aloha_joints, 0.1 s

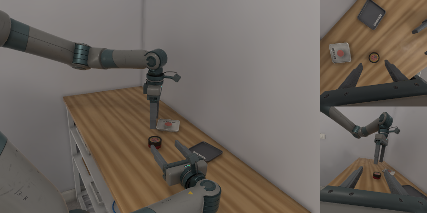R joints 24 10 -11 68 -77 82 -90, 622 -24 937, 3 100 -2, 100 -3 1, 82. L joints 61 27 -65 86 63 -97 -159, 664 163 941, 2 0 -100, -51 -86 -1, 84. Torso joints 830. Base. Camera 255 -688 1433, 41 81 -41, 90 -43 5
[1.072, 0.473, -1.135, 1.506, 1.097, -1.700, -2.776, 0.66, 0.424, 0.180, -0.189, 1.188, -1.350, 1.431, -1.574, 0.64, 0.830, 0.000, 0.000, 0.000]

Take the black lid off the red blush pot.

[1.045, 0.449, -1.159, 1.447, 1.072, -1.654, -2.814, 0.66, 0.434, 0.170, -0.195, 1.133, -1.364, 1.410, -1.603, 0.64, 0.830, 0.000, 0.000, 0.000]
